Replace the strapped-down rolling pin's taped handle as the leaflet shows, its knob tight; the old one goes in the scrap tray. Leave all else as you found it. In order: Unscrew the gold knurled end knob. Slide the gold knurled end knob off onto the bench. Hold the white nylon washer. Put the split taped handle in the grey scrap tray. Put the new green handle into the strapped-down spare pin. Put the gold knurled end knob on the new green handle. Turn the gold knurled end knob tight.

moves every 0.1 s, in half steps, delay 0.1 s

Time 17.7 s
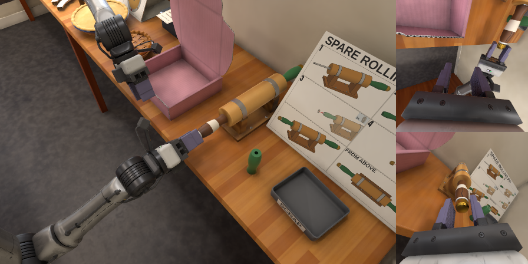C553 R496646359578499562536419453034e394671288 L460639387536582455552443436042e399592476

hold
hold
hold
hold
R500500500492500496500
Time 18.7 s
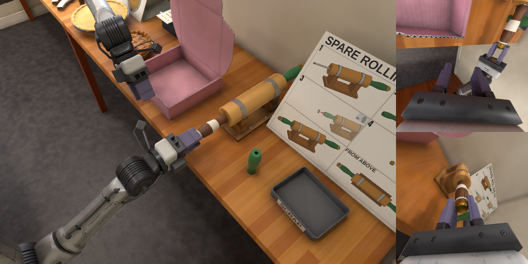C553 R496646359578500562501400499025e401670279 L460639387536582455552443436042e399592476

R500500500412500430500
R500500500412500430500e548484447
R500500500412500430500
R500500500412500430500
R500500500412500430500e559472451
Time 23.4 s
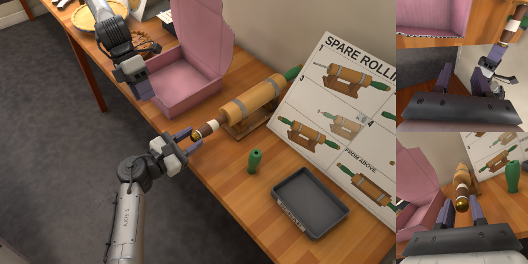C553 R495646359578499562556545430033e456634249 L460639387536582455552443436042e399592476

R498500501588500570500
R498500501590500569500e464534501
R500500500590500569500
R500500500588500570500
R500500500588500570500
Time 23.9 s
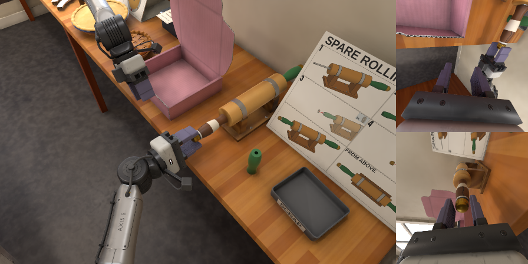C553 R495646359578500562506600493033e445643250 L461639387536582455552443436042e399592476

R500500500590500569500e449542511
R500500500590500569500
R500500500590500569500
R500500500588500570500
R497500500588500570500e436544531
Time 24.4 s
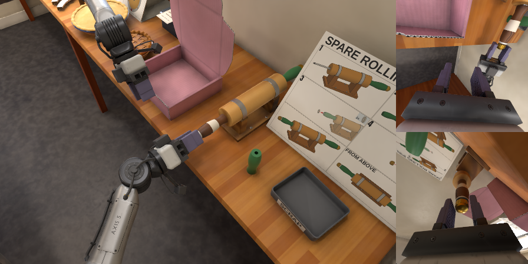C553 R496646359578500562450559563033e430655254 L461639387536582455552443436042e399592476

R499500498589500567500
R500500500589500567500
R500500500587500568500e438534544
R500500500588500570500
R500500500590500569500
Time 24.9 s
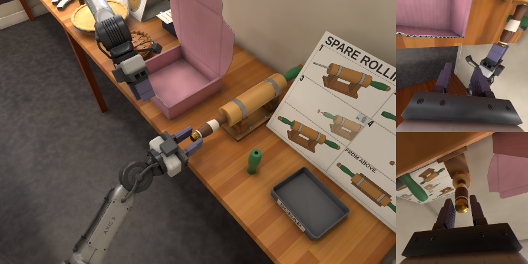C553 R495646359578500562442463573033e414665265 L460639387536582455552443436042e399592476

R500500500590500569500e449522549
R498500501590500569500
R500500500587500568500
R500500500587500568500
R500500500587500568500
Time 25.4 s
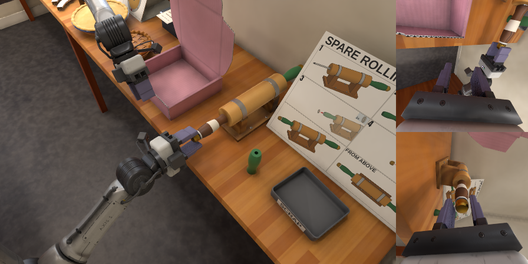C553 R495646359578500562489401513033e401670278 L460639387536582455552443436042e399592476

R500500500587500568500e464508550
R500500500582500564500
R500500500553500541500
hold
hold
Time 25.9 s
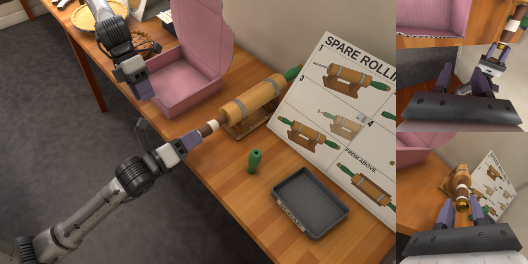C553 R495646359578500562537420453033e394671287 L460639387536582455552443436042e399592476

hold
R502500499500500500467
hold
hold
hold
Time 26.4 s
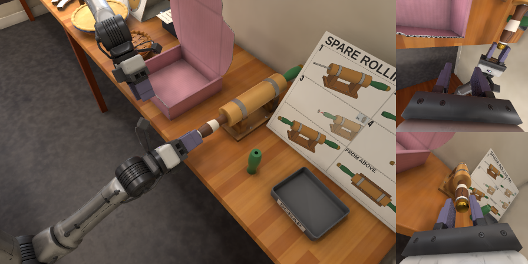C553 R495646359578500562537420453026e394671287 L460639387536582455552443436042e399592476

hold
hold
R500500500480500485500
R500500500446500458500
R500500500419500437500
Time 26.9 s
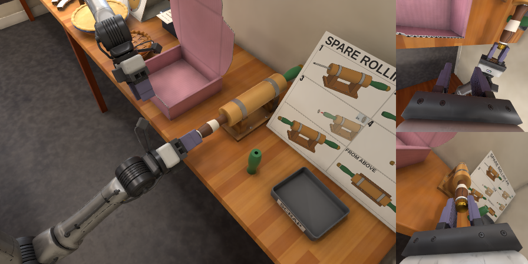C553 R495646359578500562525409468025e396671284 L460639387536582455552443436042e399592476

R500500500410500431500e540492445
R498500501412500430500
R498500501412500430500e545486446
R498500501412500430500
R500500500412500430500
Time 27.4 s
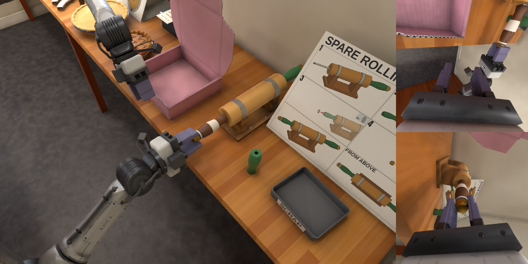C553 R495646359578500562464418545025e407668271 L461639387536582455552443436042e399592476

R498500501412500430500
R498500501410500431500e559472449
R498500501410500431500
R498500501412500430500e569462452
R498500501412500430500
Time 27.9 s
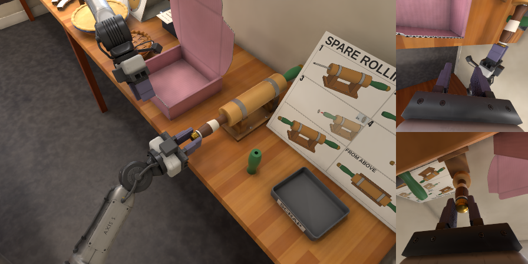C553 R495646359578500562438506578025e422660258 L461639387536582455552443436042e399592476

R498500501412500430500
R498500501410500431500
R498500501410500431500e568452474
R498500501412500430500
R498500501412500430500
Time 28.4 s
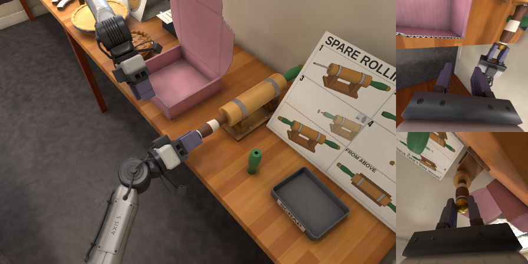C553 R495646359578500562471589536025e439648251 L461639387536582455552443436042e399592476

R498500501412500430500e555454491
R500500500412500430500
R500500500412500430500
R500500500410500429500
R500500500412500430500e541464503
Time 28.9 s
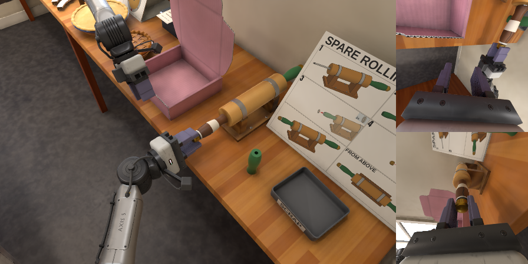C553 R495646359578500562532586460025e451638249 L461639387536582455552443436042e399592476

R498500501412500430500
R500500500409500430500
R498500501409500430500
R500500500412500430500e532466507
R500500500412500430500
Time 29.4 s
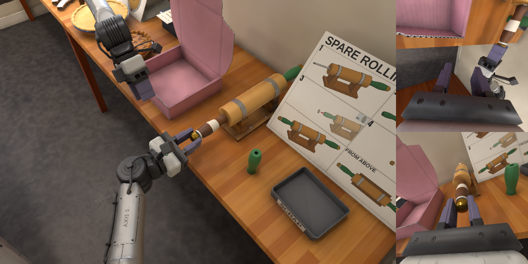C553 R495646359578500562562501422025e460629250 L461639387536582455552443436042e399592476

R500500500409500430500
R500500500409500430500
R500500500412500430500e529468514
R500500500412500430500
R500500500429500445500
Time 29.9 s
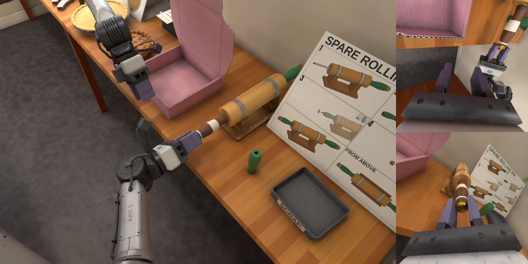C553 R495646359578500562533415458025e468621252 L461639387536582455552443436042e399592476

R500500500462500470500
hold
hold
hold
R500500500503500500510
R500500500503500500508
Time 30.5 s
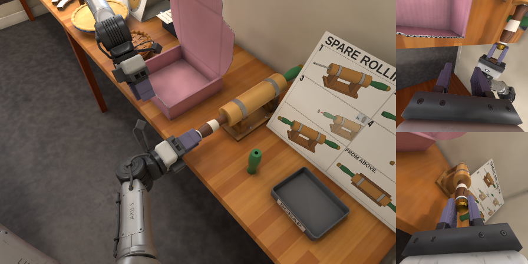C553 R495646359578500563521406473025e469619253 L460639387536582455552443436042e399592476

hold
hold
R500500500505500504500
R498500501512500511500
R498500501542500532500
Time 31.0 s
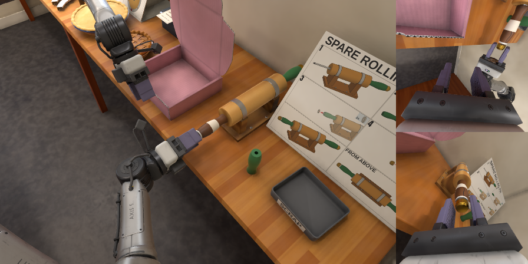C553 R495646359578500562525408469033e468620253 L460639387536582455552443436042e399592476

R500500500571500555500
R500500500586500567500e477526492
R500500500588500570500
R500500500590500569500
R500500500590500569500
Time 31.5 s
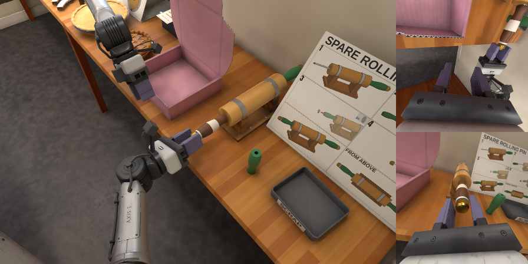C553 R495646359578500562560475424033e462627251 L461639387536582455552443436042e399592476

R500500500590500569500e474528494
R500500500590500569500
R500500500591500570500
R500500500588500570500
R497500500590498569500e468532496
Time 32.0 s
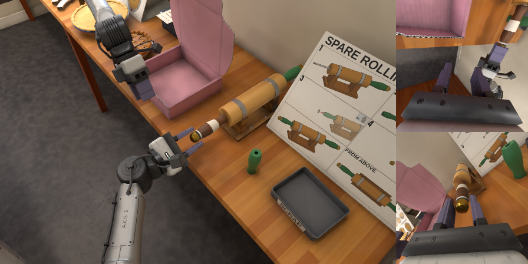C553 R495646359578500562545570444033e454636249 L460639387536582455552443436042e399592476

R500500500590500569500
R500500500590500569500
R500500500588500570500
R499500498588500570500e455538505
R500500500590500569500
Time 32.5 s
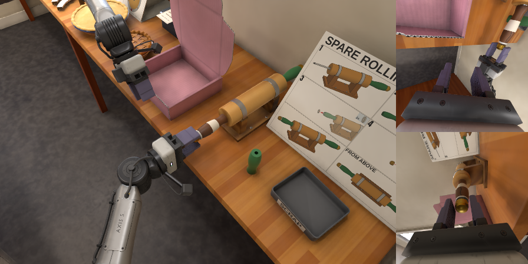C553 R495646359578500562486598517033e444645250 L460639387536582455552443436042e399592476

R500500500589500567500
R500500500590500569500e442544519
R498500501590500569500
R500500500588500570500
R500500500588500570500
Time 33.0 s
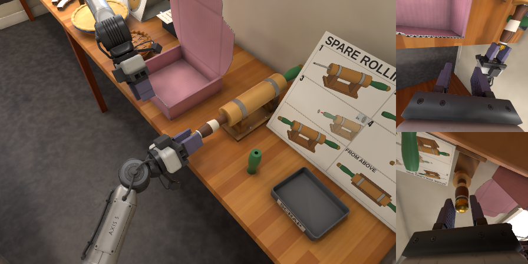C553 R495646359578500562441533574033e428657255 L460639387536582455552443436042e399592476

R500500500589500567500e434538539
R500502500590500569500
R500500500590500569500
R500498500587500568500
R498500501587500568500
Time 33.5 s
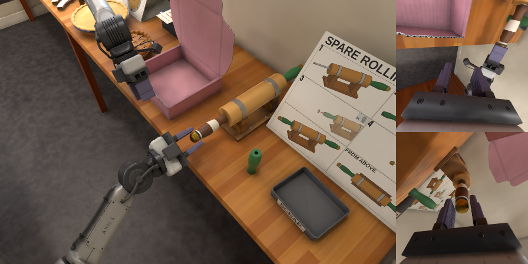C553 R495646359578500562452437561033e411666266 L460639387536582455552443436042e399592476

R500500500589500567500e452520546
R500500500589500567500
R500500500590500569500
R500500500588500570500
R500500500587500568500
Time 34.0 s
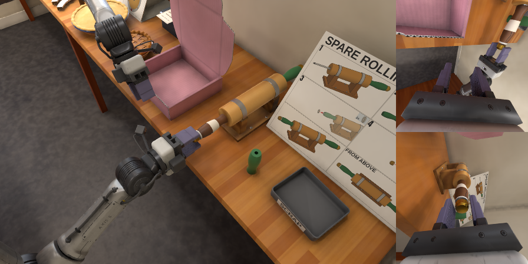C553 R495646359578500562508401489033e399670279 L460639387536582455552443436042e399592476

R500500500581500563500
R500500500553500541500
Re495500506
hold
hold
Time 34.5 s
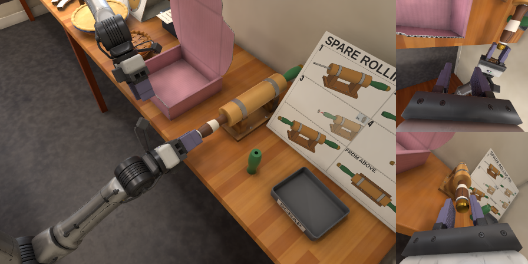C553 R495646359578500562537420453033e395671286 L460639387536582455552443436042e399592476

R500500500500500500467
hold
hold
R500500500
hold
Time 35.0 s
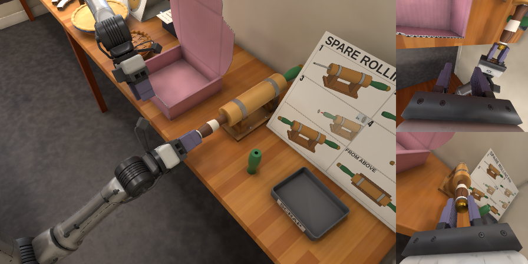C553 R495646359578500562537420453024e395671286 L460639387536582455552443436042e399592476

hold
R500500500494500495500
R500500500463500472500
R500500500430500446500
R500500500414500433500
R500500500410500431500
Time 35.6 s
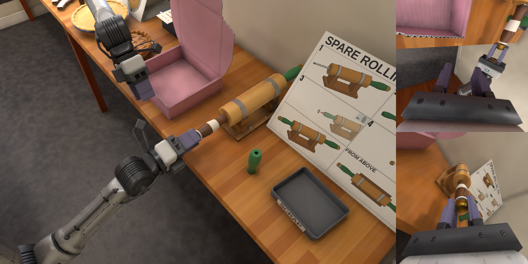C553 R495646359578500562507401491024e399670279 L460639387536582455552443436042e399592476

R500500500410500431500e544488444
R500500500412500430500
R500500500412500430500
R500500500410500431500e555476446
R500500500410500431500
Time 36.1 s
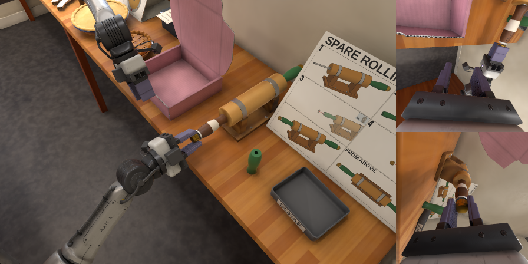C553 R495646359579500562451439562024e411666266 L460639387536582455552443436042e399592476

R500498500412500430500
R500498500412500430500e567464453
R498498501410500431500
R498498501410500431500
R498498501412500430500
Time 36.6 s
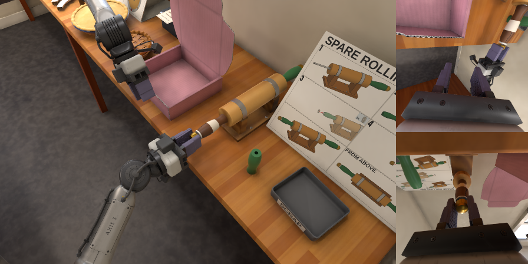C553 R495646358579500562442536573024e428656255 L461639387536582455552443436042e399592476

R498498501412500430500e568452472
R498498501410500431500
R498500501410500431500
R498500501410500431500
R498500501412500430500e550456491
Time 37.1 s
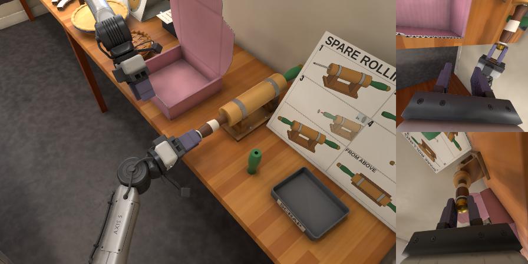C553 R495646358579500562489598514024e444645249 L461639387536582455552443436042e399592476

R498500501410500431500
R498500501410500431500
R498500501410500431500
R498500501410500431500
R497500500409500430500e538462502
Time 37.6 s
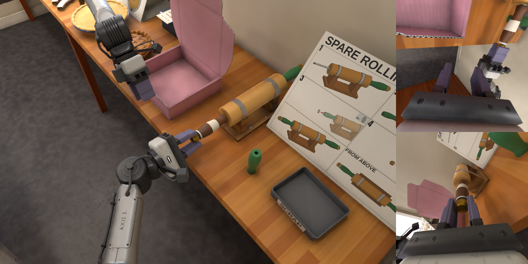C553 R495646358579500562546566441024e455635249 L461639387536582455552443436042e399592476

R497500500410500431500
R497500500410500431500
R496500498409500430500
R496500498409500430500e529468506
R495500496410500431500
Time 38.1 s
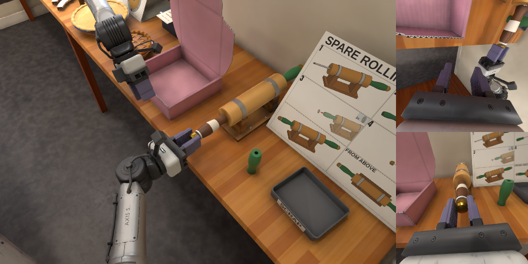C553 R495646358578500562559470425024e463626250 L461639388536582455552443436042e399592476

R495500496412500430500
R496500498410500431500e525470512
R500500500415500435500
R501498502446500458500
R500500500478500483500
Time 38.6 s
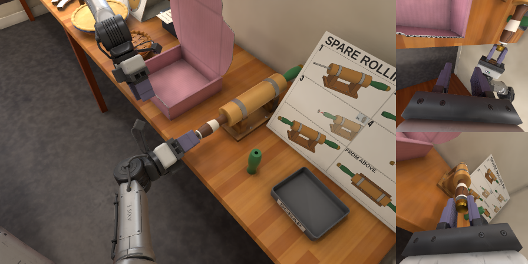C553 R494646358578500562522407471024e468619252 L461639387536582455552443436042e399592476

hold
hold
hold
hold
R499500498536500526500
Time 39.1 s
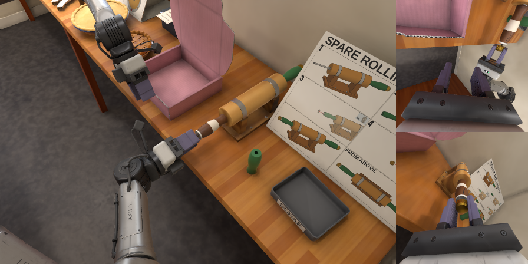C553 R494646358578500562522406473024e468619252 L461639387536582455552443436042e399592476

R496500498570500554500e481520491
R495502496585500565500
R496500498580500561500
R494500495552500539500
R491498491520500518500 L502500499
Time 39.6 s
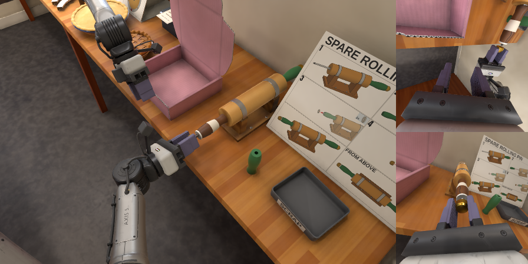C553 R493646357578500562556456429024e463625250 L460639387536582455552443436042e399592476

R495502486503506515500 L511500492
R501506484497512524500 L523498481
R508510480495516531500 L543496464
R515510477494518533500 L561494452502502499500
R524510471494518536500 L571492440
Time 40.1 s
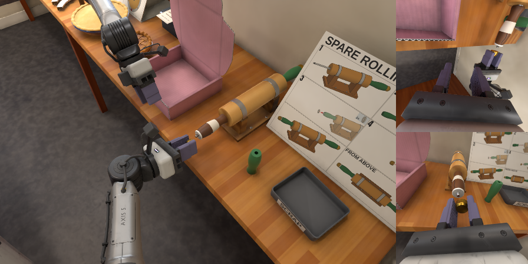C553 R494648353583518554556468424024e463624248 L469639381536582455551443436042e408593470

R528512470494518536500 L572492435
R533514470495518535500 L570496433
R534516469495518535500 L570498436e560496429
R539514468495518535500 L562504442
R539514468495518535500e515466494 L553508450
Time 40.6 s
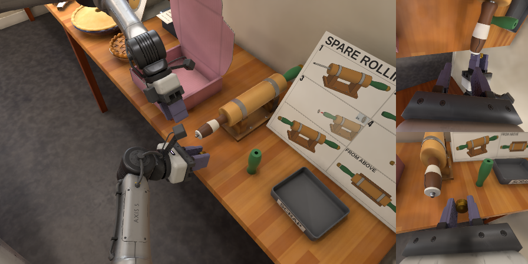C553 R502652345580546539552481416024e466618246 L487638365535582455551443436042e424592452

R540512470495516535500 L533512470
R540514470494516536500 L514512485
R540514470494518536500 L503508498
R540512470495518535500
R541512468495518535500
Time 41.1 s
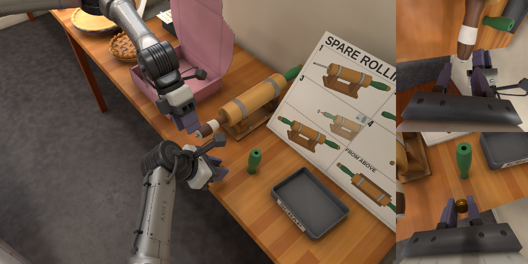C553 R513655337566571524542492410024e469610246 L491640360536582455551443436042e427594447

R543510467495518535500
R543510467495518535500
R541510468495518535500 L500502500
R541510468495518535500
R540510470495518535500
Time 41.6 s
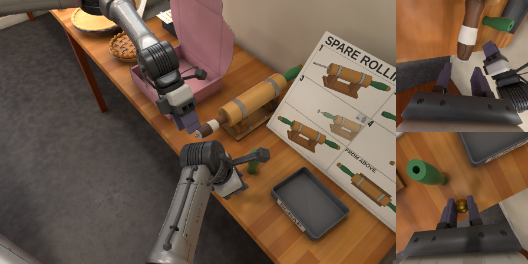C553 R524658329543590512528499404024e473606248 L491640360536582455551443436042e427594447

R536510472495516535500
R532510473494516536500
R525510477495518535500
R521510481495518535500
R511516488496516532500
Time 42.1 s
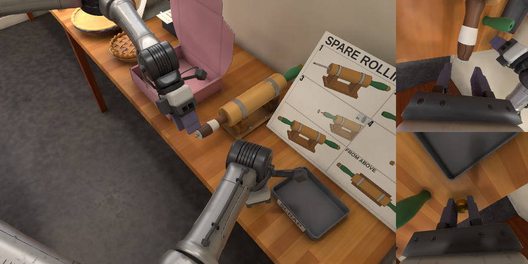C553 R532661322513599503513502401024e477605256 L491640360536582455551443436042e427594447

R505520494495514528500
R502524496496508515500
R502524499
R499520498
R499512498500500500500
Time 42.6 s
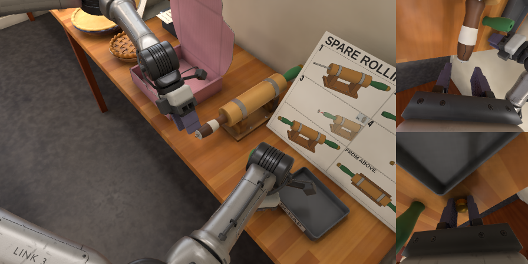C553 R532667321500600501506501400024e478607261 L491640360536582455551443436042e427594447

R500506500
hold
hold
R500500500
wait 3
R500502500500500500521 L502506496
R498504501 L504514492
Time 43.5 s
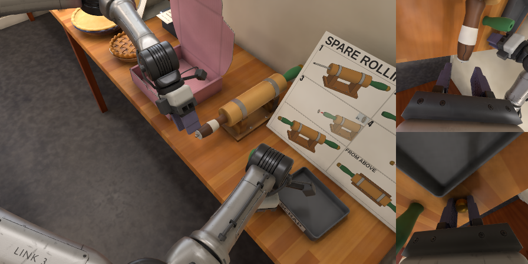C553 R532667321500600501506501400024e478607261 L491640360536582455551443436042e427594446

L510526486
L513532484
R498504501500502500500 L510528483
L506520488
L505512494
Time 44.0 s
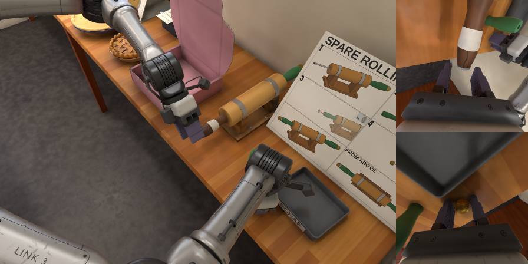C553 R532667321500600500505500400044e478607262 L494647357536582455551443436042e429598442

L505508497
hold
hold
hold
R500492500 L500500500500500500497
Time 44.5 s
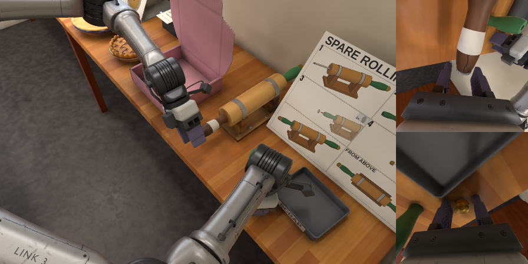C553 R532667321500600501505501400045e478607261 L494648356536582455551443436042e429599441

R500480500
R500466500500498497500
R501458502501492492500 L500500500500500500497
R499456508505486482500
R495458513507480475500 L500500500500500500497
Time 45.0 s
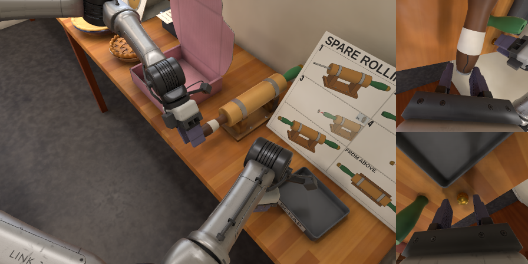C553 R532659322507600502511502401045e478604258 L495648356536582455551443436036e429599441

R489460520509478471500
R487458524509478471500 L500500500500500500497
R484456529509478471500
R483454532509476471500 L500500500500500500497
R481454533509476471500
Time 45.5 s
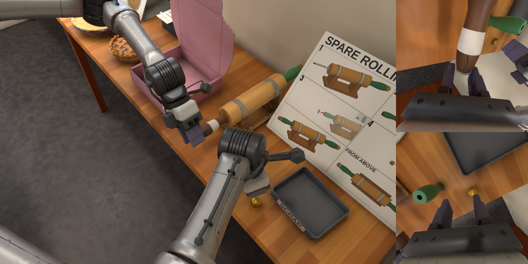C553 R529647328530594514531504405045e475601250 L495648356536582455551443436027e429599441

R480454534509478471500 L500500500500500500497
R481454535508480473500
R483458532506480474500 L500500500500500500497
R487468524505484479500 L500500500500500500497
R492480513505490487500 L500500500500500500497
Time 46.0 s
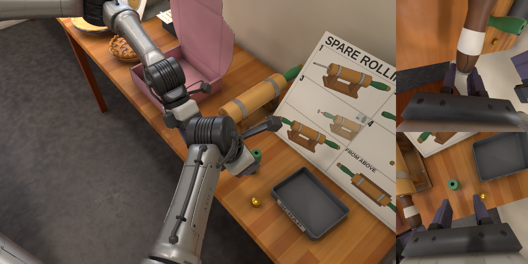C553 R524636336548584527549501413045e474599247 L495648356536582455551443436026e429599441

R497490507 L500500500500500500497
L500500500500500500497
hold
L500500500500500500497
R500500500500500500510
L495500496
